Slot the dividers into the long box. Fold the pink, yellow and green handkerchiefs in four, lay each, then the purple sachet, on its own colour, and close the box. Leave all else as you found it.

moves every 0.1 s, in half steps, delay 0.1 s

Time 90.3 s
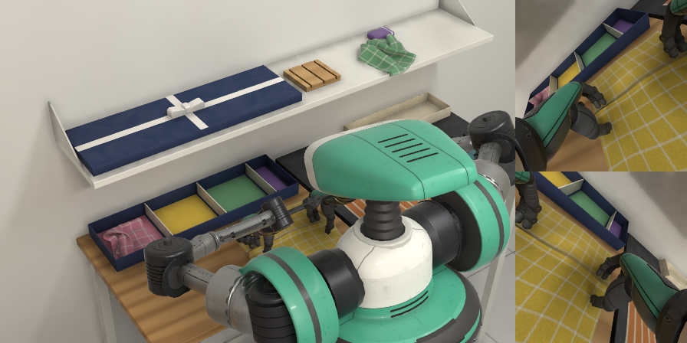C537 R544833632500600500447500585038t514518625i524571625m506570625r490541565l479539559e632746602 L503832607500600501552501415034t515480625i524430626m507431625r490460566l479461560e461766522

Rt501505500i500495500m500496500 Lt501494500i500506500m500505500
Rt501506500i500495500m500496500 Lt500494500i500507500m500505500
Rt501506500i500495500m500496500 Lt500494499i500507499m500505500
Rt500506500i500495500m500496500 Lt500494499i500507499m500505500
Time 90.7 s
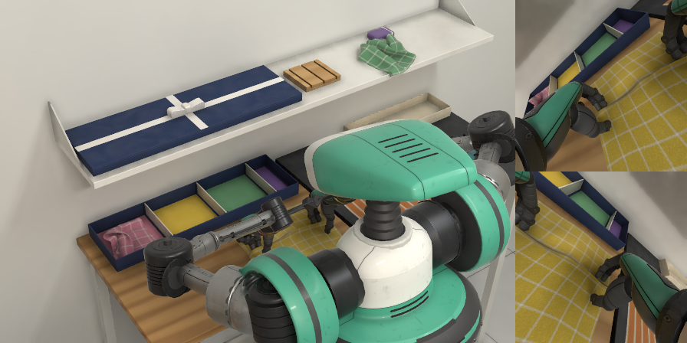C537 R544832631500600500447500585032t515520625i524566625m506566625r490541565l479539559e632746602 L503832607500600501552501415024t515475625i524437626m507436625r490460566l479461560e461766522

Rt500507499i500495500m500496500 L498508500t500494500i499506500m500505500
Rt500507499i500495500m500496500 L498508500m500505500
Rt501507499i500495500m500496500 Lt500495500i500505500m500504500
Rt501505500i500495500m500495500 L498510500t500493500i500506500m500505500
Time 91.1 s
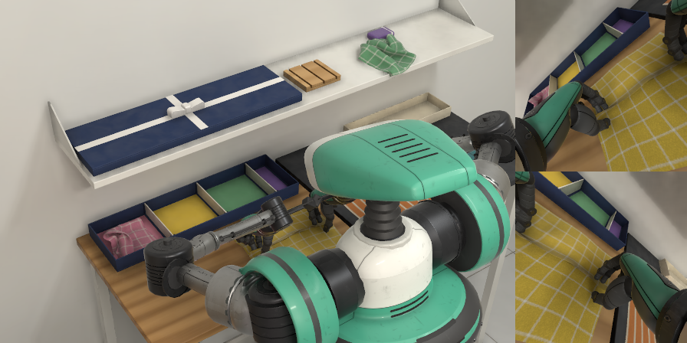C537 R544833632500600500448500585020t515526624i524560625m506561625r490541565l479539559e632746602 L503832607500600501552501415014t515472625i524443626m507442625r490460566l479461560e461766522

Rt500504500i500495500m500495500 L498510500t500492499i500506500m500505500
R504510500t500504500i500494500m500495500 Lt501492499i500506499m500505500
Rt500505500i500494500m500495500 Lt501491499i500507499m500505500
Rt500505500i500494500m500495500 L496508500t501492499m500505500
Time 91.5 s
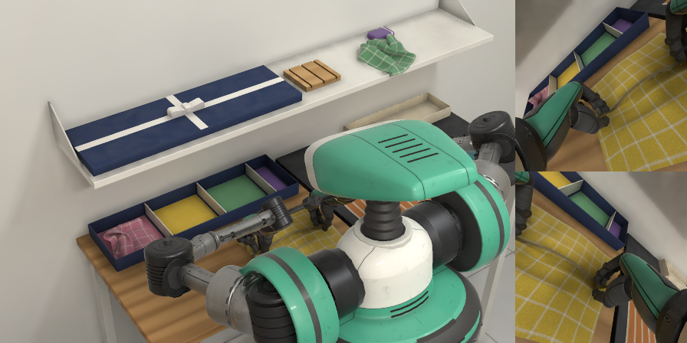C537 R544832632499600501448499585009t515530624i524554626m506554625r490541565l479539559e633746602 L503832607501600501552500415003t514468625i524451625m507449625r490460566l479461560e461766522

Rt500506500i499499499m500495500 Lt501491499m500505500
Rt500506500m500495500 Lt501491499m500504500
Rt500506500m500495500 Lt500491499
R502510500t500506500m500496500 L498510502t501491497i499502499m499503498
